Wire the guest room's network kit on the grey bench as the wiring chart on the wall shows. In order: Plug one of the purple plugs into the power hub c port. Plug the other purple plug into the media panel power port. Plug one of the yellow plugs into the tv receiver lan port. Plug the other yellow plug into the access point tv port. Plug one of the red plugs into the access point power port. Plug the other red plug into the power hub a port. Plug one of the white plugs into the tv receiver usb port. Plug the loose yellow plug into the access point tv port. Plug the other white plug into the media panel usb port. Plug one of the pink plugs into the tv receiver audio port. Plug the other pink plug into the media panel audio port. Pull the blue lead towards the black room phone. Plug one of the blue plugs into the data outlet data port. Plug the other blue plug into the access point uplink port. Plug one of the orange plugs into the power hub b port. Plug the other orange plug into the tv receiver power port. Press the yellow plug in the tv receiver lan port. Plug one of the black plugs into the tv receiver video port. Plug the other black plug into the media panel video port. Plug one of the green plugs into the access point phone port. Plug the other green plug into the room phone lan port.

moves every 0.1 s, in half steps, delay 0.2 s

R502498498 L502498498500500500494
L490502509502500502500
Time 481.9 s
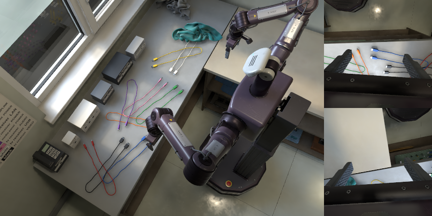C564 R580834500500600500439500420110e651744492 L469824360500600500440500420110e513734302

L474506524503502505479
L454510543505502505500
L431514563507502507471
L417518573509504510500
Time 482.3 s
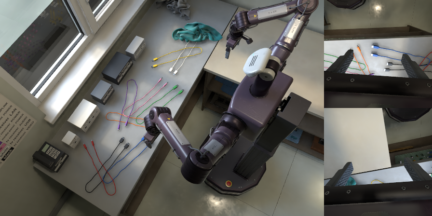C564 R580834499500600500439500420110e651744492 L466824363499600501439500421103e511734304

L414518579508504512484
L414516581508504513500e442512567
L414516579510504514484e443524563
L414516579510504512500e445534562
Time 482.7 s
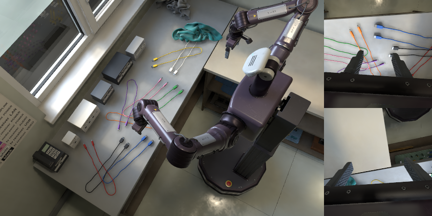C564 R580834500500600500439500420110e651744492 L447829381492599507437500422060e499734317

R502500498 L412516579510504512485e447540564
L412518579510504512500e451544565
L416516577510504512494e458542568
L431512563508502512500
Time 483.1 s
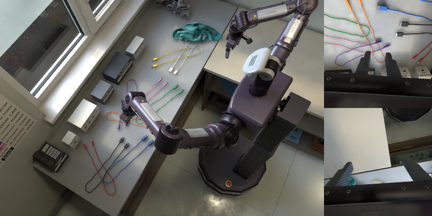C564 R580834500500600500439500420110e652744492 L427833399484598514435500424031e487740332

L452506545507502509500
L474502524
hold
hold
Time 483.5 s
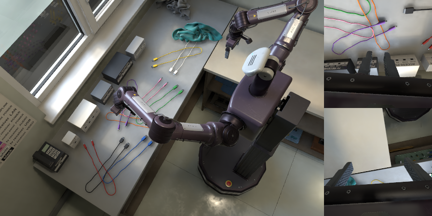C564 R580834500500600500439500420110e652744492 L414836412479596519433500426025e481747344

hold
hold
hold
hold
R502498498 L503496496
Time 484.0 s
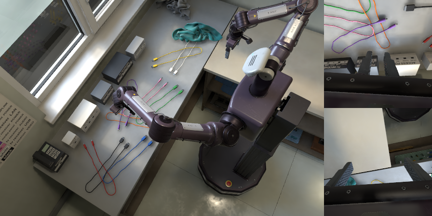C564 R580834500500600500439500420110e652744492 L413836412478596520433500426025e480748346

hold
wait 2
B500500499
B503501493
B507503482
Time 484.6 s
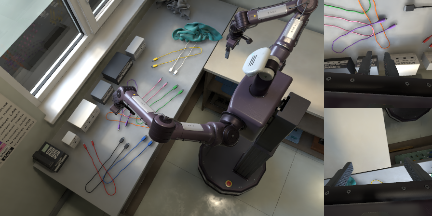C564 R580834500500600500439500420110e652744492 L414836412478596520433500426025e480747345

B511504469
B515505458
B520506448
B523507440
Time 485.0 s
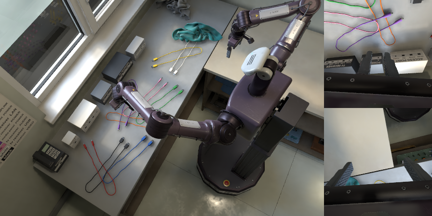C564 R583834501500600500435500424110e654744489 L413836422479596521429500429025e476748353

B525508434
B526509429
B527509425
B528508425
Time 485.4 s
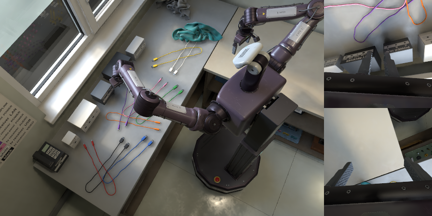C564 R593834505500600500424500435110e663744481 L413836453483596524419500441025e463748378

B528508427
B526508430
B523507435
B521507443
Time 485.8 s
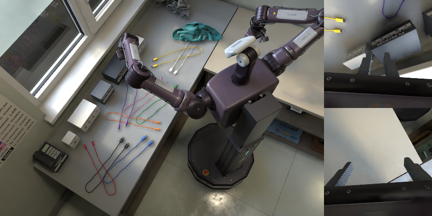C564 R611834507500600500410500456110e672744467 L423836503489596527407500463025e453748414

B518506452
B514505462
B509503473
B505502485
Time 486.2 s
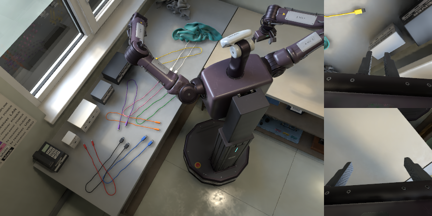C564 R624834505500600500404500473110e677745455 L439836536494596529402500481025e452747442

hold
hold
hold
hold
